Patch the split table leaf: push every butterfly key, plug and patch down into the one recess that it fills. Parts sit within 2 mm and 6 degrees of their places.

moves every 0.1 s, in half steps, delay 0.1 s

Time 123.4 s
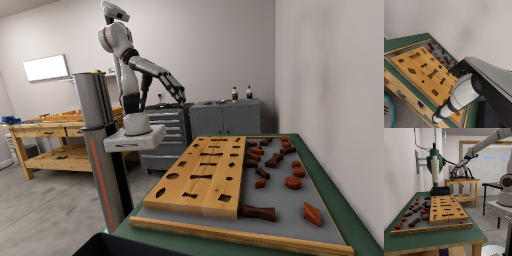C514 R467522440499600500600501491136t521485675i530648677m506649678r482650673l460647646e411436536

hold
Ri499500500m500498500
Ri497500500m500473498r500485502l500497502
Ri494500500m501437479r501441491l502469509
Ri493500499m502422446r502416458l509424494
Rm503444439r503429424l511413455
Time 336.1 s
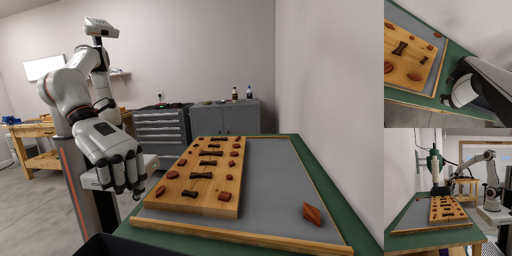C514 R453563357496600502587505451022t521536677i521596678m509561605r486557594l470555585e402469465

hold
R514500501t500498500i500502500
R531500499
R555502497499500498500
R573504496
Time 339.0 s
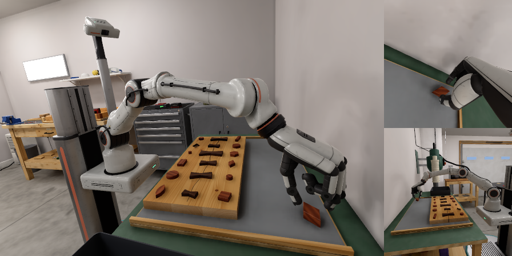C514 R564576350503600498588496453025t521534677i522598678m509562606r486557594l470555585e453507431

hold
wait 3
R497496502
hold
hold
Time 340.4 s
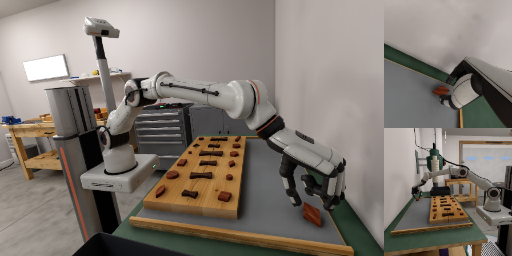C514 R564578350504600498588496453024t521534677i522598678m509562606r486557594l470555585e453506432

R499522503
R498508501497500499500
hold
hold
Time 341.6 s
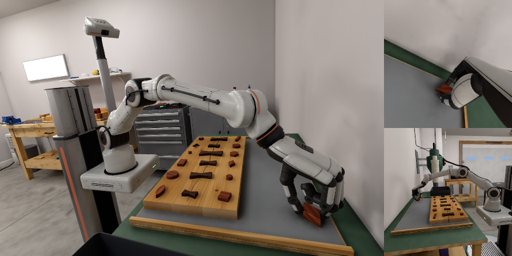C514 R564583350504600497588495453016t522539676i522591678m509562605r486557593l470556584e453506432

Rm500500495r500500496l501501496
Rm500500495r500500496l501501496
Rr500500496
Rm500500496r500501496l500501497
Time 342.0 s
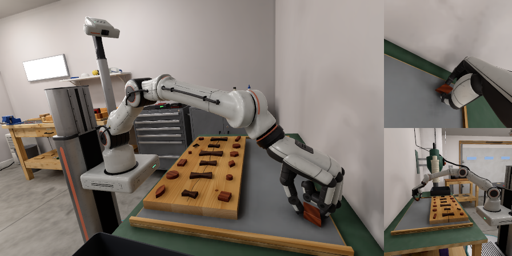C514 R564583350504600497588495453014t522541676i522590677m509562598r486557588l470557579e453506432

Rm500500496r500501496l500501497
R498496501
R498484501m500500496r499501496l500501497
R497466504t501510498m500501496l500501497
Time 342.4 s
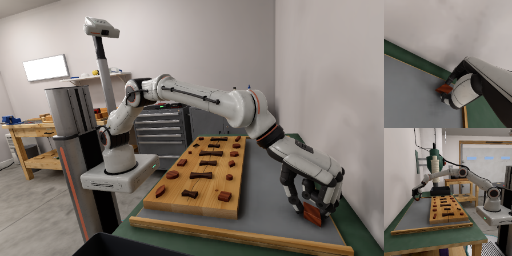C514 R564582350504600497588495453014t522541676i522590677m509562594r486558583l470558575e453506432

R492446514
R484436529500502500500m500502498r500502498l500501499
R471446555
R460468577500502500500
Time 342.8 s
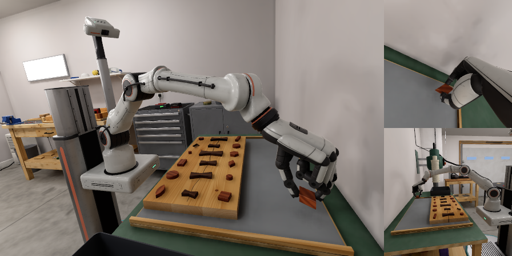C514 R562571354505600496587494452015t522541676i522590677m510564590r486559580l469559573e451501435

R455486591501502502500m500500499r499502499
R453496592
R452500595502502503500
R451500593
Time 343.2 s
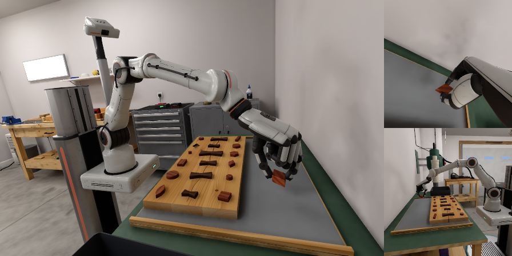C514 R552569373505600496587494450015t522541676i522590677m510564589r485561579l469559572e440485448

R452500595502502503500
R450500596
R452498595504502503500
R451500593504504503500
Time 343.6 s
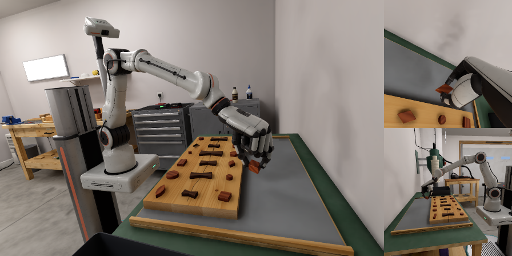C514 R543569391505600496586494449015t522541676i522590677m510564589r485561579l469559572e427474461

R451500593
R451500593502502503500
R451498593
R451500593502502503500
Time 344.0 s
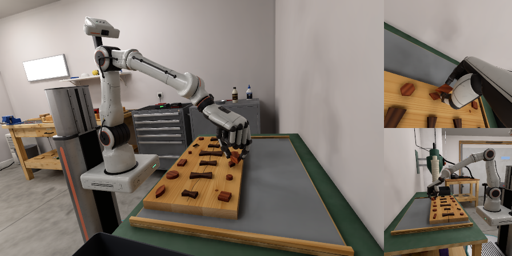C514 R533569411505600496585494447015t522541676i522590677m510564589r485561579l469559572e414469472

R451500593
R452500595502502503500
R454500594
R452500595504502503500
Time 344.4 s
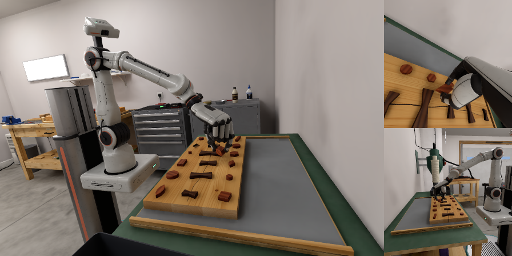C514 R521569434504600496584494445015t522541676i522590677m510564589r485561579l469559572e399467480

R452500595504502503500
R452500595504502503500
R453502592502502503500
R453502592502502503500
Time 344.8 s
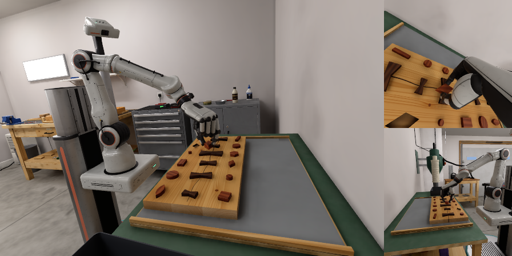C514 R510569455504600496582494444015t522541676i522590677m510564589r485561579l469559572e383469483

R454502594504502503500
R455504591504502503500
R462516576
R472526557
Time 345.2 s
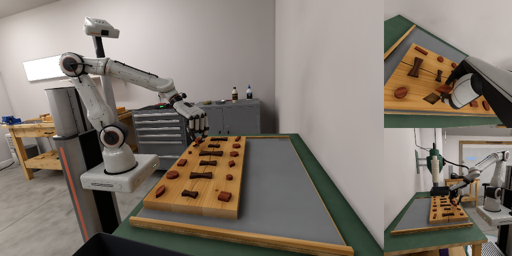C514 R500569474505600496581494442015t522541676i522590677m510564589r485561579l469559572e372471477

R485524531505500504500
R495518512
R501510502
hold
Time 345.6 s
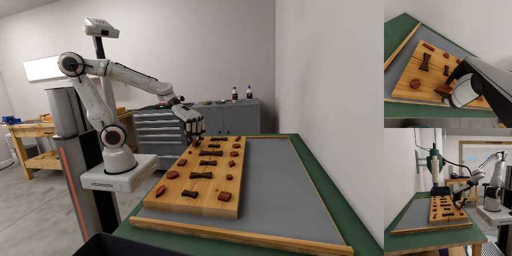C514 R497574480503600497581496442015t522541676i522590677m510564589r485561579l469559572e373471474

hold
hold
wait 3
R501500497
hold
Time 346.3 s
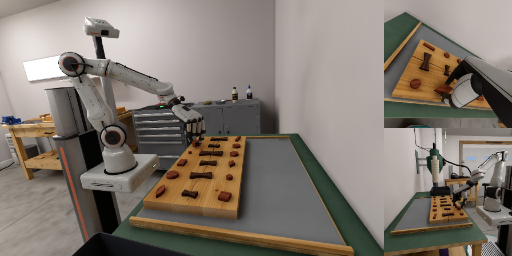C514 R498574480503600498581496442015t522541676i522590677m510564589r485561579l469559572e373471474

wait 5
R500500500
R498502501
R498506501
R500506500501500502500
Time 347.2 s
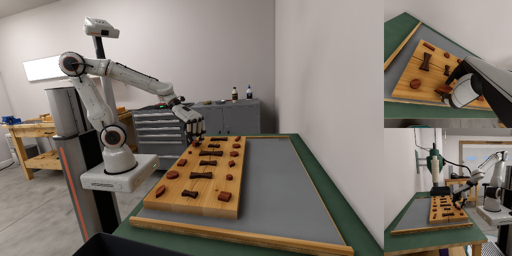C514 R498575480503600498581496442015t522541676i522590677m510564589r485561579l469559572e373471475

R500506500
R499504498
R499504498
hold
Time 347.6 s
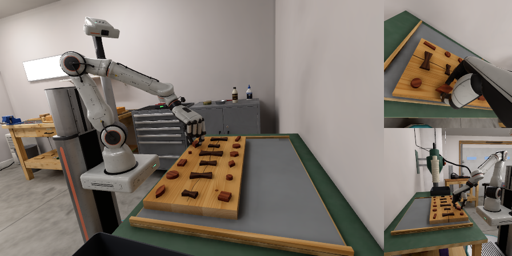C514 R498576480502600498581497442015t522541676i522591677m510564589r485561579l469559572e374471475

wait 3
Rt501505499i500495499
Rt500499500i500499500
Ri500501500
Rt500498500i500502500
Rt500498500i500502500
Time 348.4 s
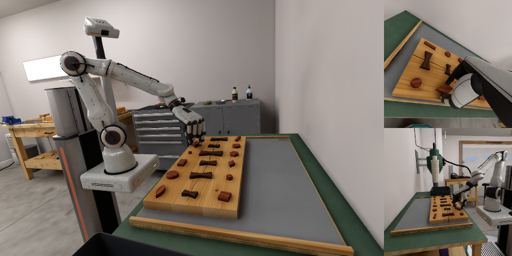C514 R498576480502600498581497442017t522539676i522592678m510564589r485561579l469559572e374471475

hold
Rt500498500
hold
R500492500t500498500i500501500
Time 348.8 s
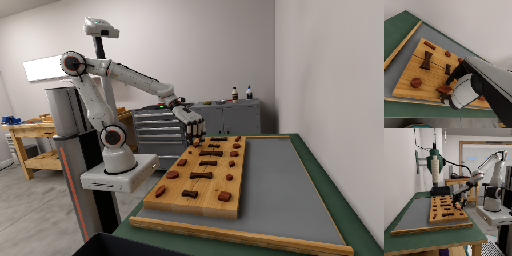C514 R498576480502600498581497442020t521538676i522594678m510564589r485561579l469559572e374471475

R498480501t500498500
R493474504501500502500i500502500m500499506r501498505l500497503
R485476510503500505500i500503500m500499508l499498504
R479486516506500506500m499499508r501497510l500497508
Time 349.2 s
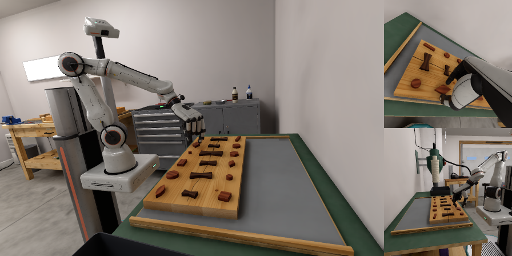C514 R497573481502600498581498442022t521536676i522595678m510564590r486561580l469559573e372471474

R474496519507500508500m499501506r500499506l500500505
R476506518505500509500t500499501m499502505r499500505l501500503
R488512511m500501505r499500503l501500502
R497512502502500503500r500500503l501500502
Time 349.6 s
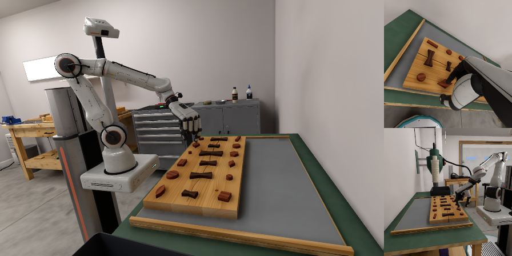C514 R492572485497600502581504442024t521535676i522598678m509563599r486558589l468557580e370472472

R497506499i499500500l501500502
Rm500499502r500499502l501500502
Rr500499502
Rm500499502l500499502
Rm500499502l500499501
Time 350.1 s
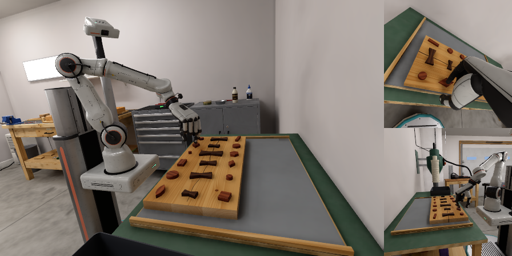C514 R491573486495600502581505442024t521535677i521598678m509562603r486557594l470556583e370472473

hold
hold
R500490500t500496500i499505500
R500478500
R500468500i500504500
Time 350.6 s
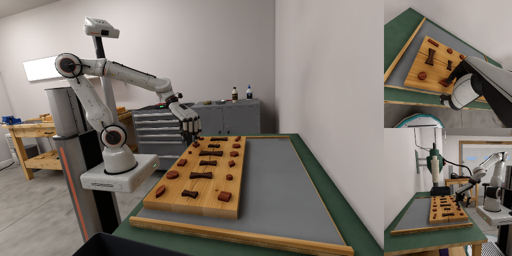C514 R491572486495600502581505442027t521533677i521600678m509561605r486557594l469555584e370472473

R499466498i500501500
R499478498
R502492499
R502498499
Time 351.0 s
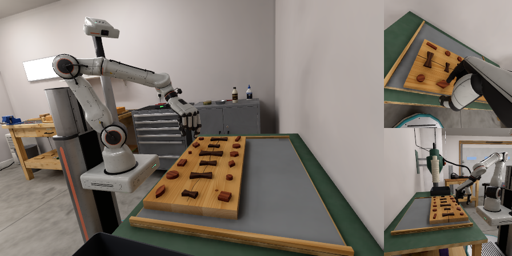C514 R491566486495600502581505442030t521531677i521603678m509562605r486557594l469555584e368473472

hold
hold
R497514499
R497526499
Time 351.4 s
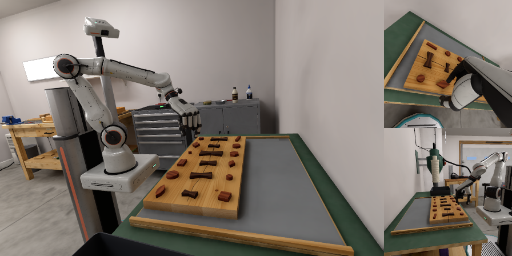C514 R491567486495600502581505442030t521531677i521603678m509562605r486557594l469555584e368473472

R499528498
R499526498
R499520498
R499512498
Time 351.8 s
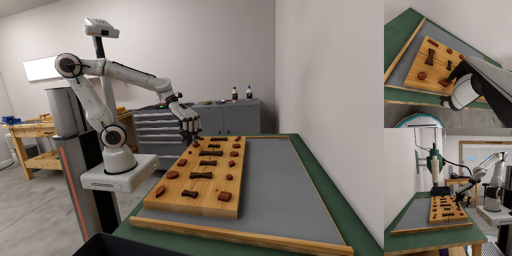C514 R491573486495600502581506442030t521531677i521603678m509562605r486557594l469555584e370472473

R499506498
hold
hold
hold
hold
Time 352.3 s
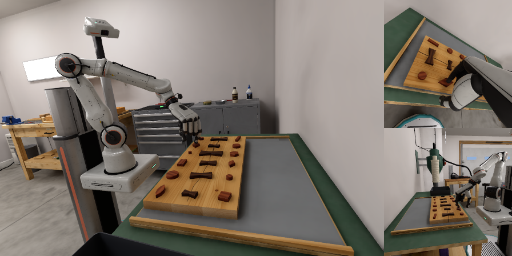C514 R491573485496600502581505442030t521531677i521602678m509562605r486557594l469555584e370472473

R497490499t500495500i500506501
R497474499t500490500i500513501
R500448500i500510500
R502428499i500505500
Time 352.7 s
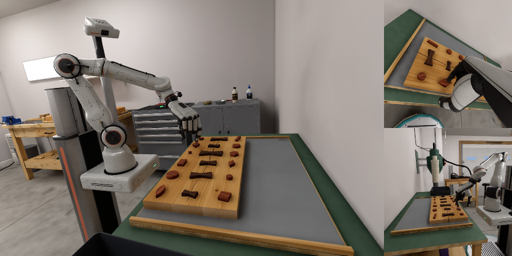C514 R491570485496600502581505442040t521525677i521611679m509562605r486557594l469555584e369473472

R507412501500500500500
R516406500499500498500i500499500
R532414500496500497500
R549426502495500496500
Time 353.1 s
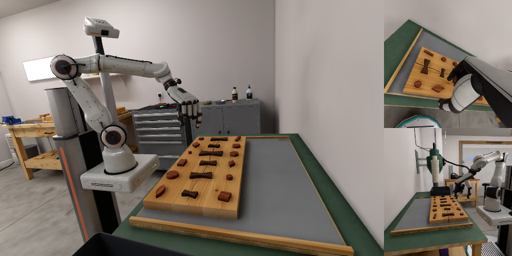C514 R493551485497600502581503441045t521521677i521613679m509562605r486557594l469555584e366474471

R564456504494500494500
R568484503493500492500
R554500502495500491500
R535500501496500493500
